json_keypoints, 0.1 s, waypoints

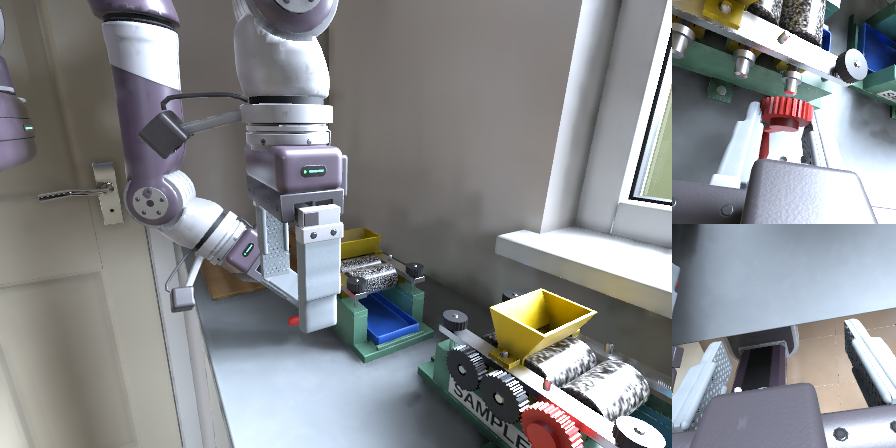R 375 -212 167, 0 1 -100, 0 -100 -1, 94. L 439 -78 73, 70 -26 -66, 1 -93 38, 34. Base. Camera 281 -470 304, 45 85 -28, 88 -47 0
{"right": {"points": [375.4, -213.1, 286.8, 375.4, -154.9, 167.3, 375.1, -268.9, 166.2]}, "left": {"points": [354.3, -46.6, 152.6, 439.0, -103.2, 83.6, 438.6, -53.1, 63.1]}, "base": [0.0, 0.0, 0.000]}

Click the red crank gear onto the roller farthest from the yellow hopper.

{"right": {"points": [375.7, -211.9, 286.7, 376.1, -154.3, 167.0, 375.4, -268.3, 166.4]}, "left": {"points": [361.4, -46.0, 150.4, 446.1, -86.7, 75.2, 445.9, -68.1, 67.5]}}
